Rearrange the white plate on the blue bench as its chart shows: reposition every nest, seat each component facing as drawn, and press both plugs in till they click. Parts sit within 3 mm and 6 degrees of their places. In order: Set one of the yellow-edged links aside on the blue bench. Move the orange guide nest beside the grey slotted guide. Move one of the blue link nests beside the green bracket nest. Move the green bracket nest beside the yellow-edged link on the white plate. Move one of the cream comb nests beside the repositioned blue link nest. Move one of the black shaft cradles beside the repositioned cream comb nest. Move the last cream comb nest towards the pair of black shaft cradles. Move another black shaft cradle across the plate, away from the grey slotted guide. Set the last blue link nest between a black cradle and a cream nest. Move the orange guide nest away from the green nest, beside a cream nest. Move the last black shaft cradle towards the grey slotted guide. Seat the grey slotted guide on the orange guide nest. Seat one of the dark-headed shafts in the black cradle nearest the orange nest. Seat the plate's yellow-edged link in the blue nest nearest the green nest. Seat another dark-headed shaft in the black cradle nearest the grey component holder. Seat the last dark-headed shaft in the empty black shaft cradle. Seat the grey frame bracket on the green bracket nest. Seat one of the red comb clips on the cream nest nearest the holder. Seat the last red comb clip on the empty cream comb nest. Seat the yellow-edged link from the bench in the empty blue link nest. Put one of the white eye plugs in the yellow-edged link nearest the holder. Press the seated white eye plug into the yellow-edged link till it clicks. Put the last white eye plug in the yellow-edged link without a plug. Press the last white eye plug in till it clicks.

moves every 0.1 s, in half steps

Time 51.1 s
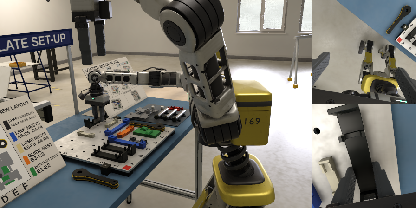C519 R428625572500600500412500547029e499578579 L464526413500600500508500600110e513504372

R500508500
R500512500
R500514500500502500500
R500516500
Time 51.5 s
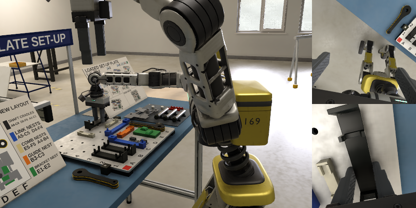C519 R428627572500600500412500547029e500579578 L464526413500600500508500600110e513504372

R500516500500500500500
R500512500
hold
hold
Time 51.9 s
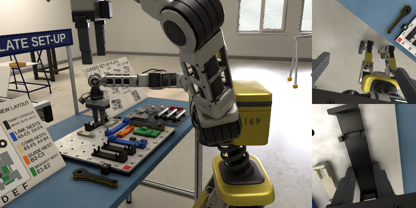C519 R428630572500600500412500547029e500579578 L464526413500600500508500600110e513504372

hold
R500502500500500500510
R500502500500500500509
hold
hold
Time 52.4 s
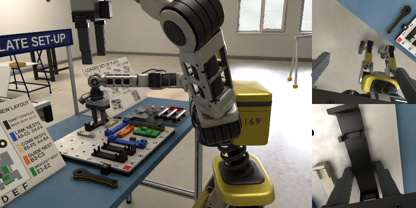C519 R428630572500600500412500547038e500579578 L464526413500600500508500600110e513504372

R500490500
R501476498
R499458491500490500500
R494442481500472500500
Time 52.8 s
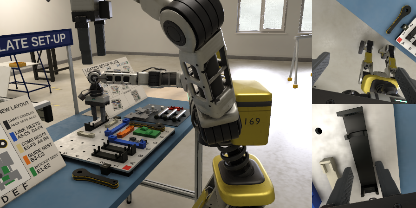C519 R428624571500600500409500542038e499578578 L464526413500600500508500600110e513504372

R490446467500454500492
R488468454500440500500
R485488449500432500500
R486498447500428500500
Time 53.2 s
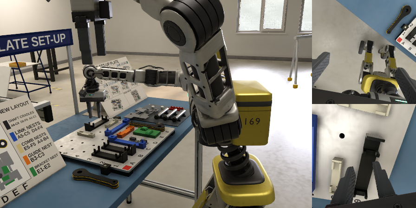C519 R425617561500600500400500499030e495575576 L464526413500600500508500600110e513504372

R486500447500428500500
R486500447500428500500
R484500446500428500500
R484500446500428500500
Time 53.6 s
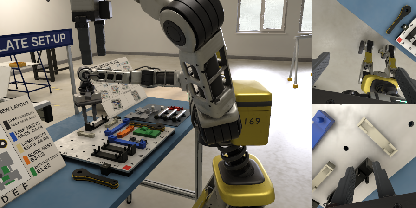C519 R422617550500600500415500447030e490575571 L464526413500600500508500600110e513504372

R485506449500428500500
R486518451500430500500
R488524458500442500500
R493522470500460500500
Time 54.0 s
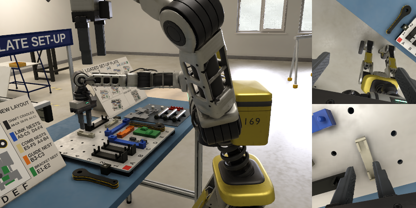C519 R419621540500600500448500415030e486576566 L464526413500600500508500600110e513504372

R497516484500478500500
hold
hold
hold
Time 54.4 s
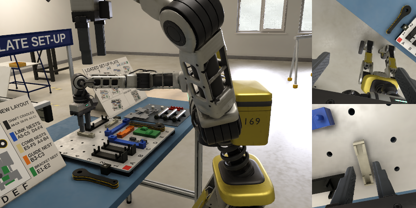C519 R419623539500600500453500412030e485577565 L464526413500600500508500600110e513504372

R498514499
R500528500
R500534500
R500528500
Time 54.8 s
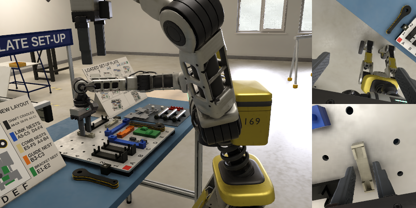C519 R419628539500600500453500412030e486578565 L464526413500600500508500600110e513504372

R500518500
R500506500500500500479
hold
R500500500
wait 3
R500496500
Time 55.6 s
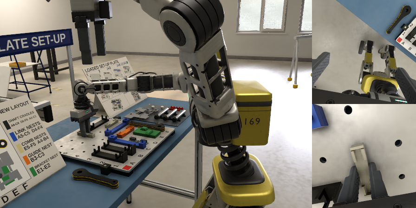C519 R419629539500600500453500412017e486579565 L464526413500600500508500600110e513504372

R500484500
R501468498500496500500
R504456489500482500500
R508452475500464500500
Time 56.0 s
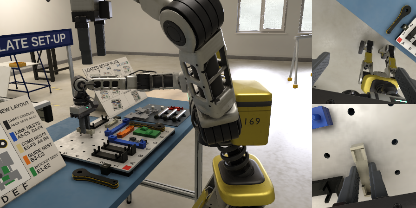C519 R419624538500600500458500409017e485577565 L464526413500600500508500600110e513504372

R511466461500446500500
R513486454500434500500
R514498452500428500500
R516500452500428500500
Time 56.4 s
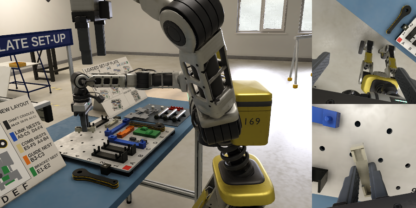C519 R422619529500600500502500400017e484575564 L464526413500600500508500600110e513504372

R516500451500428500500
R514500450501428498500
R514500452501428498500
R514502452498430499500
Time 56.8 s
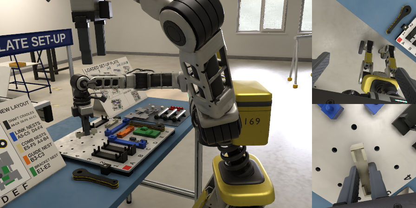C519 R425619518500600501553500415017e482575561 L464526413500600500508500600110e513504372

R515512454498432499500
R514524456500436500500
R509528467500450500500
R505524478500468500500
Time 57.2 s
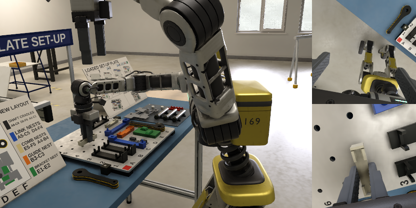C519 R428623509500600500585500447017e480577558 L464526413500600500508500600110e513504372

R503514490500486500500
R503504497500496500500
R500500500
hold
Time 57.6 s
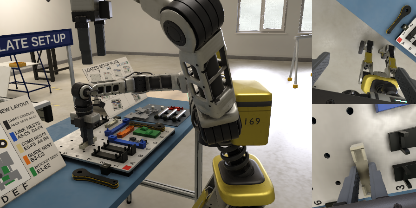C519 R428625508500600500588500453017e480578558 L464526413500600500508500600110e513504372

hold
R502504501
R502508501
R499512502
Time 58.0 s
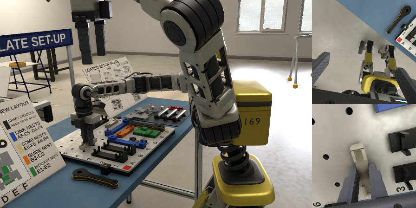C519 R428626508500600500588500453017e480578558 L464526413500600500508500600110e513504372

R499512502
R500516500
R500518500
hold
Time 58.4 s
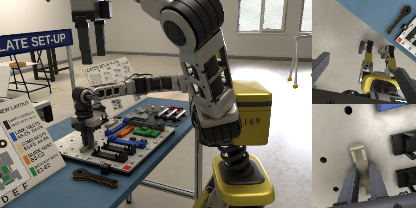C519 R428629508500600500588500453017e481579558 L464526413500600500508500600110e513504372

R500504500
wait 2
R500502500500498500510
R500502500500498500509
R500502500500500500500
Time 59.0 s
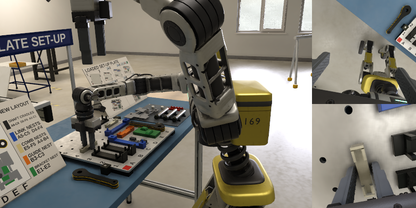C519 R428630508500600500589500453026e481580558 L464526413500600500508500600110e513504372

hold
R500490500
R503476499500496500500
R511460497500484500500
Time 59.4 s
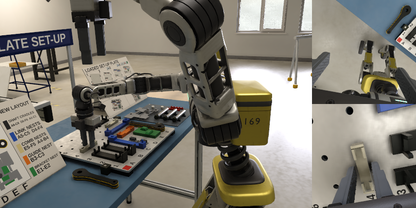C519 R429626508500600500589500455026e481579558 L464526413500600500508500600110e513504372

R525446494500464500500
R537448489500448500516
R544470487500438500500
R546490488501432498500
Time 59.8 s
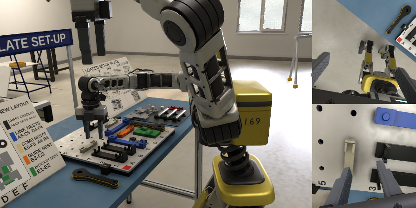C519 R437618506499600500600501493042e482575561 L464526413500600500508500600110e513504372

R548498488501430498500
R549500486500432500500
R551502487500432500500
R549502486501430498500e507492511
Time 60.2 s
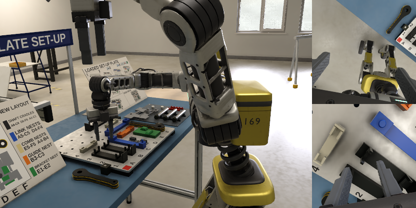C519 R447618503499600500590500544042e484575564 L464526413500600500508500600110e513504372

R549500486501430498500e507492511
R546498488500434500500
R546500488500436500500
R539500490501446498500
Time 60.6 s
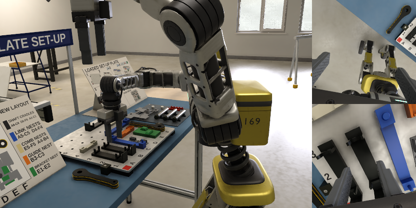C519 R457618500499600500559500581042e485574566 L464526413500600500508500600110e513504372

R528500492501462498500
R514500496500478500500
hold
hold
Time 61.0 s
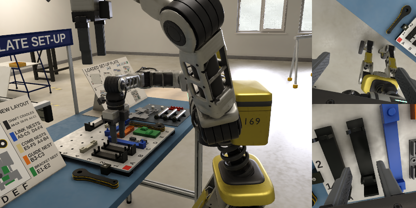C519 R460618500499600500547500588042e486574566 L464526413500600500508500600110e513504372

R500500500
hold
R500514500
R500538500
R500552500
